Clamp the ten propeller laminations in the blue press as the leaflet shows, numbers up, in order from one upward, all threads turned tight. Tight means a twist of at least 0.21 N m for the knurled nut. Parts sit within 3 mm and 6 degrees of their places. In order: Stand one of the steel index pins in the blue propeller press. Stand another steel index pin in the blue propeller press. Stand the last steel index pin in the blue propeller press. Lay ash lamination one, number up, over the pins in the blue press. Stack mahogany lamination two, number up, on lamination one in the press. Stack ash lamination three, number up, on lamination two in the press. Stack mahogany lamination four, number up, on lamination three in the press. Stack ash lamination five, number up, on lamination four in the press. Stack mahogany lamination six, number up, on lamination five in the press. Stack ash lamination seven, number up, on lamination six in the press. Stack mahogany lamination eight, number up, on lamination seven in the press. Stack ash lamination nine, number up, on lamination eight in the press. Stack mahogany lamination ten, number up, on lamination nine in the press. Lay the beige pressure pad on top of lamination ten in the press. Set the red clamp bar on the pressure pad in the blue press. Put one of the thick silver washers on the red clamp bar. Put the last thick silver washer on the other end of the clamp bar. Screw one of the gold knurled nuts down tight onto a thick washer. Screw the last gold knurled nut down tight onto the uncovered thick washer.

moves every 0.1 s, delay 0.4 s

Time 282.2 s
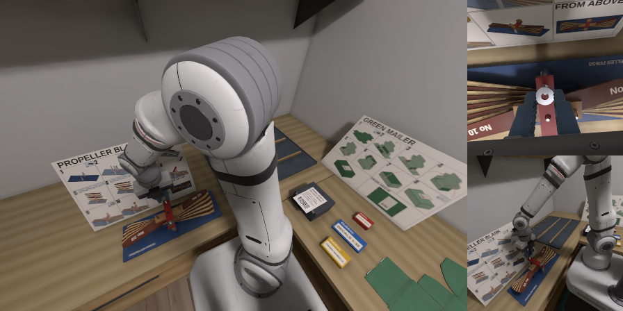C545 R437635329497600504589501545019e502517292

R501505499
R501505500
R500505500500501500500
R500505500
R500506500
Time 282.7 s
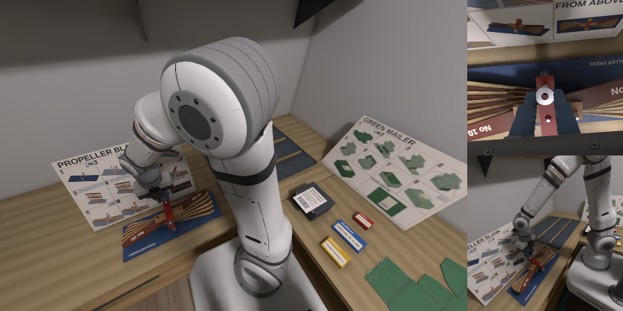C545 R437636329497600504590501545019e502517292

R500505500
R500505500
R500505500
R500505500
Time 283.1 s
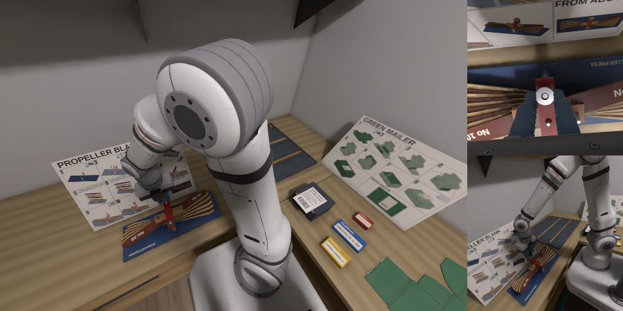C545 R438639329497600504590501544019e500518293

R500505500
R500505500
R500505500
R500504500
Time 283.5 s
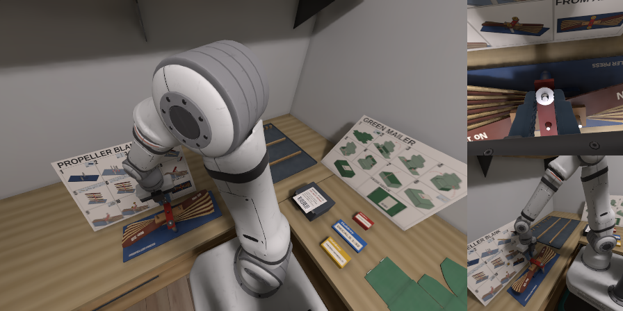C545 R437641329497600504590501544019e499518294

hold
R500500500
hold
hold
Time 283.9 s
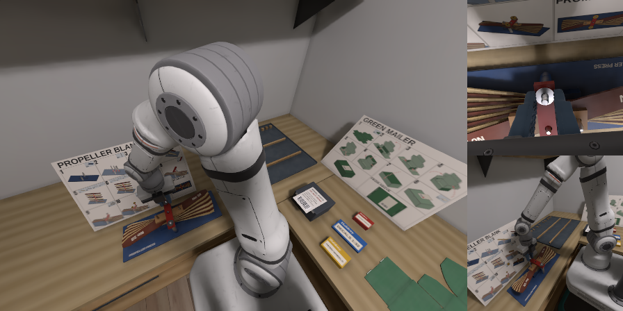C545 R437642329497600505590501544019e498519294

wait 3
R500500500500500500510
R500500500501500500509
hold
hold
R500496500
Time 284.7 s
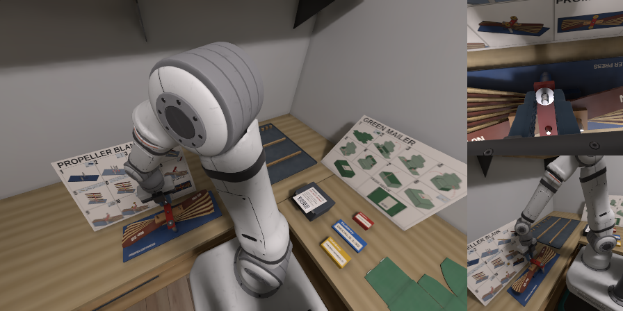C545 R437642329497600504590501544019e498519294

R500487500
R502477503500498500500
R506469510499496500500
R512468522499492500500
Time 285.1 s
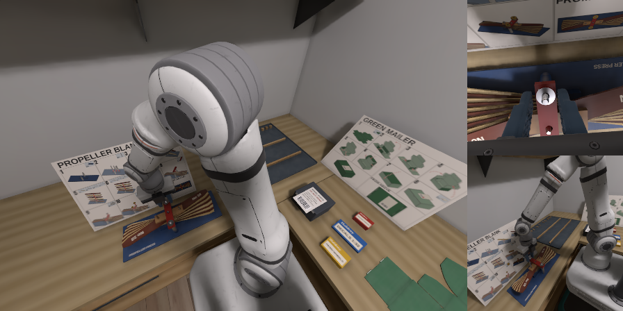C545 R437642329497600505590500544028e498518294

R521473537499486500500
R528481549499481499500
R531486557500479499500
R531489558500479499510
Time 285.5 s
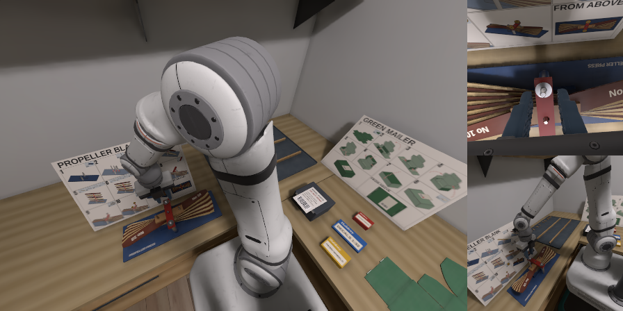C545 R440631333497600504587501549028e505516291

R531489559500479499500
R530490559500478499500
R528492561500478499500
R526497562500477499500
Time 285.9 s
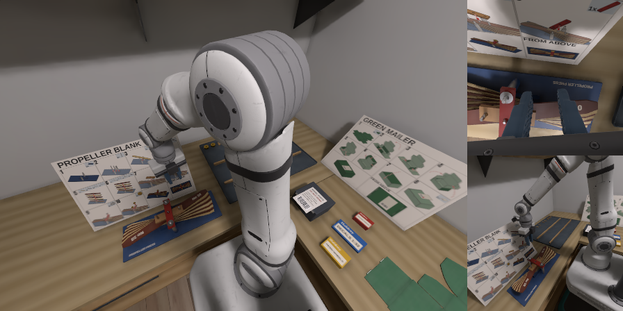C545 R450625351496600503573501568028e509516296

R522505563500477499500
R517513563501477499500
R513521563501477499500
R510526562501476499500
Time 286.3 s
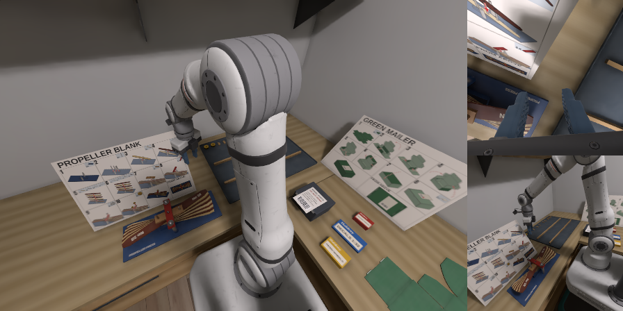C545 R462621375497600501550501587038e508519307

R508529562501476499500
R506529562501477499500
R506530561501477499500
R506534557501478499500
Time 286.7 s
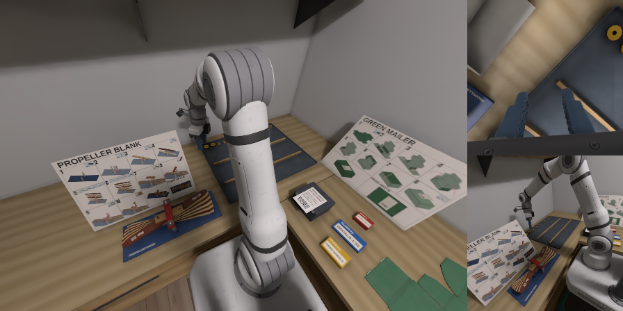C545 R469627402498600499516501599038e504528326

R505539548501481499500
R503539534501486499500
R501533518
R500522507501498500500
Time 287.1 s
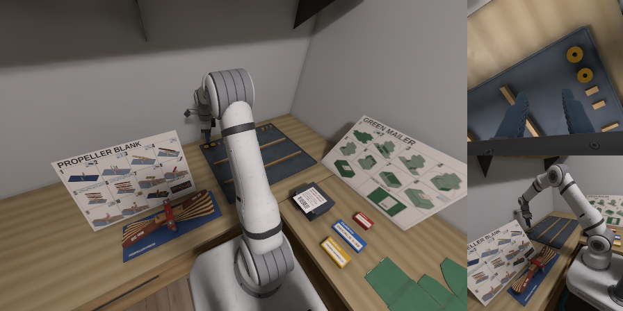C545 R472639426499600499484501599038e501543346

R499510501
hold
hold
hold
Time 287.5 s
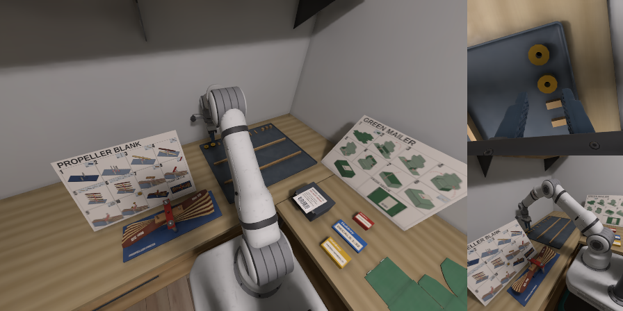C545 R474651435500600499472501596038e499554355

R500506500
R500512500
R500516499
R500515500
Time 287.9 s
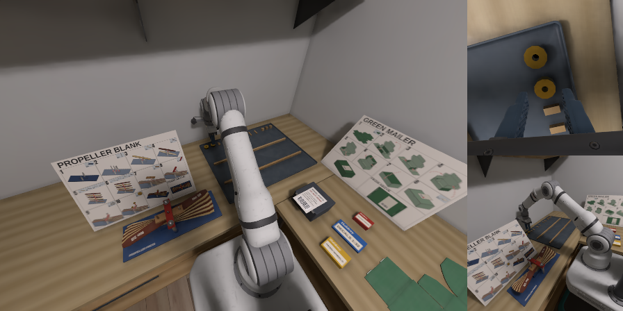C545 R473653436500600500472500596038e499554356

R500513500
R500512500
R500508500
R500504500
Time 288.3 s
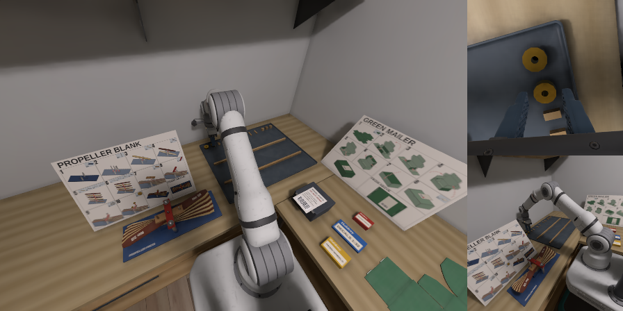C545 R473657436500600500472500596038e499556357

R500501500
hold
R500500499500500500462
hold
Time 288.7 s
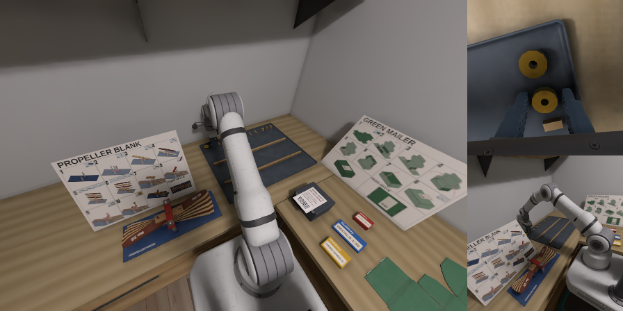C545 R473662436500600500472500596038e498558358

hold
hold
hold
hold
hold
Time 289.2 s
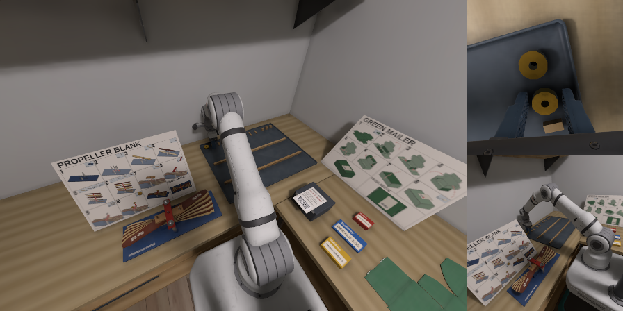C545 R473662436500600500472500596029e498558358

hold
R500491500
R501481498
R503469489500499500500
R506465476500498500500
R509466459500497500500
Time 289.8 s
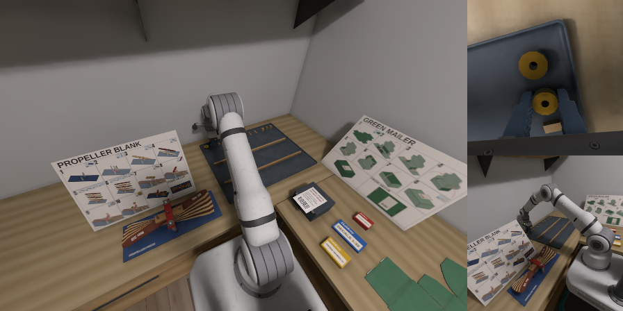C545 R473662436500600500472500596027e498558358

R511472446500496500500
R510478438500496500500
R507481435499496500500
R502483434499496500500
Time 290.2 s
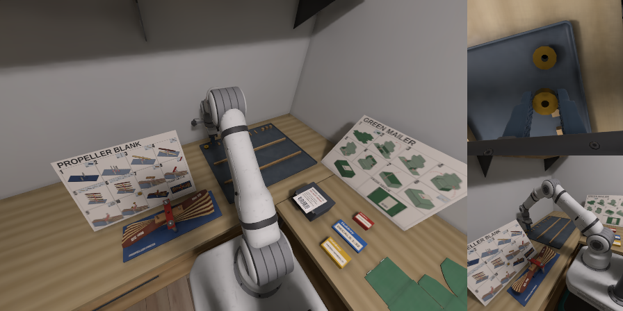C545 R475650429500600500470500595027e501546349

R498484434499496500500
R494484435499497500500
R489485435499497500500
R485487435
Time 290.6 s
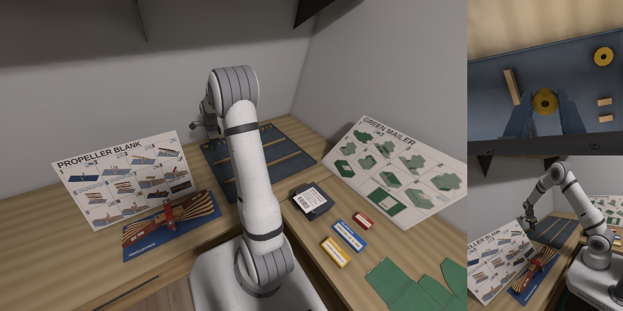C545 R478641405500600500465500594027e505529330

R481488436500498500500
R478490437
R476491437499498501500
R475493437
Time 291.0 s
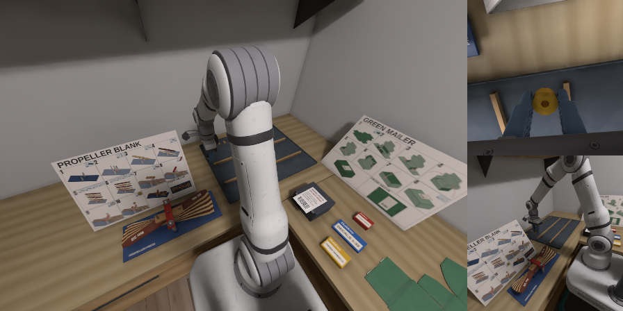C545 R474635376500600500461500592027e509520310

R474492438499499500500
R473492438499499500500
R473491438
R474491438499499501500
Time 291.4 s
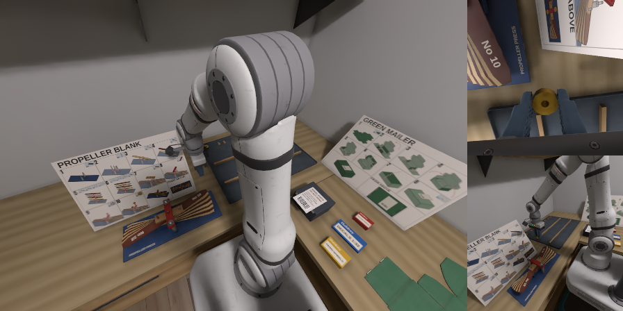C545 R465631351499600501459499591027e513516294

R475493440
R478502448499499500500
R483511459499499500500
R489518476
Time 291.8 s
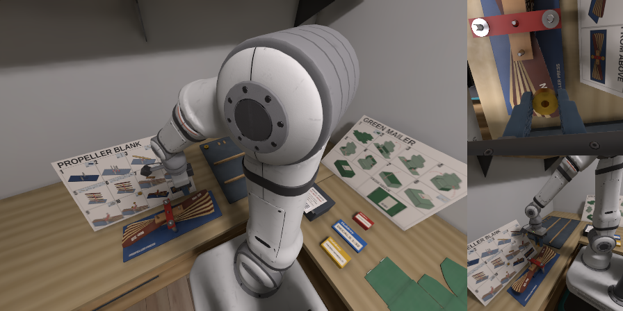C545 R456628329500600501458499591027e517514284

R495519489
R498513497
hold
hold
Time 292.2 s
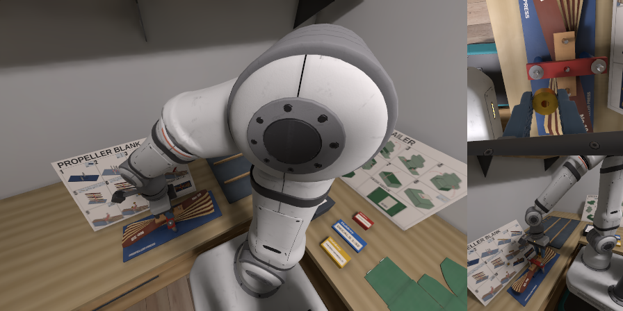C545 R448631310499600500456499590027e516514283

hold
hold
hold
R500500500
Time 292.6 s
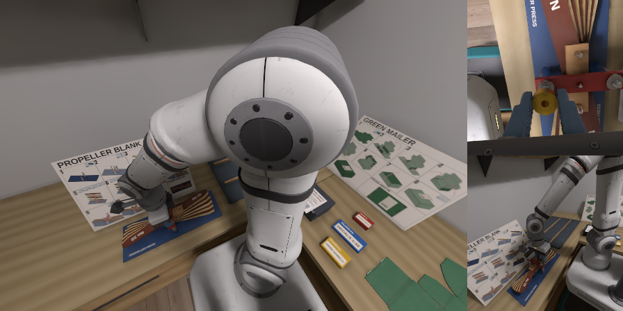C545 R448635309499600500456500590027e514514284

R500502500
R500504500501499501500
R500505500
R500505500
R500505500
R500506501
